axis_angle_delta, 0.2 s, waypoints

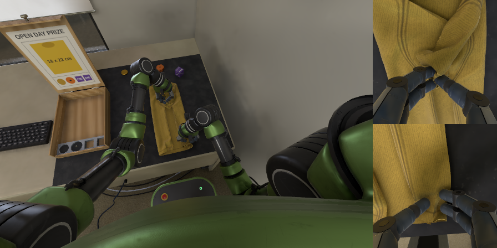R 359 -80 21, 1 0 -100, 0 -100 0, 13, tips 0 -16 145, 12 15 146, -12 15 146. L 598 -8 48, 0 0 -100, -23 -97 0, 0, tips 0 8 147, 12 -4 148, -12 -4 148. Base. Head -12 64. Camera 94 -14 758, 43 -9 -90, -21 -98 0

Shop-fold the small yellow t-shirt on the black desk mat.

right position: -0.1 0.0 -0.1; rotation: 0.01 0.99 -0.14 0.2; gripper: 1.4; thumb: 0.0 0.0 0.0; index: 0.0 0.0 0.1; middle: 0.0 -0.1 0.0
left position: -0.1 0.4 -0.8; rotation: -0.01 -0.16 -0.99 1.2; thumb: 0.0 -1.4 -0.7; index: 0.0 1.1 -0.5; middle: 0.0 1.2 -0.6
base: 0.0 0.0 0.0
